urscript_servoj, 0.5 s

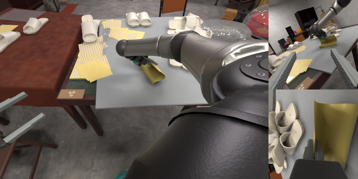R joints 58 47 -80 63 37 -99 -141, 402 -492 64, -23 -73 -65, 20 62 -76, 2. L joints 22 44 -34 89 -40 59 -110, 413 57 204, 14 -99 0, -95 -13 -29, 80. Torso joints 228. Camera 67 -49 531, 47 -40 -79, -66 -76 0
servoj([1.0174, 0.8127, -1.4026, 1.0950, 0.6486, -1.7270, -2.4574]) # right
rq_move(250) # right
servoj([0.3906, 0.7609, -0.5853, 1.5578, -0.7035, 1.0297, -1.9129]) # left
rq_move(0) # left
set_torso([0.228])

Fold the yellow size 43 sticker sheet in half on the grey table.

servoj([0.9947, 0.7326, -1.4475, 0.9781, 0.5854, -1.7148, -2.4337]) # right
rq_move(254) # right
servoj([0.3909, 0.7603, -0.5852, 1.5562, -0.7030, 1.0312, -1.9137]) # left
